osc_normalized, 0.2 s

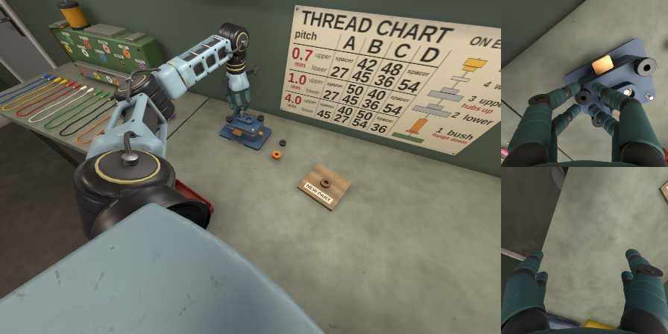R 376 -250 269, -2 0 -100, 66 75 -1, 112, tips 19 -66 131, 19 66 131, -19 66 131, -19 -66 131. L 487 531 93, 0 0 -100, -18 -98 0, 14, tips 18 17 132, 19 -13 131, -19 -13 131, -19 14 131. Base. Head 47 52. Camera 104 55 515, 41 44 -79, 73 -68 0

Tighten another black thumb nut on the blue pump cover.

[0.000, 0.000, 0.000, 0.000, 0.000, 0.000, -1.00, 0.000, 0.000, 0.000, 0.000, 0.000, 0.000, 0.000, 0.000, 0.000, 0.000, 0.000, 0.000, -0.001, 0.004, 0.001, -0.002, 0.001, 0.707, 0.81, 0.000, -0.010, 0.000, 0.000, 0.000, 0.000, 0.000, 0.000, 0.000, 0.000, 0.000, 0.000, 0.000, 0.000, 0.000, 0.000, 0.000]
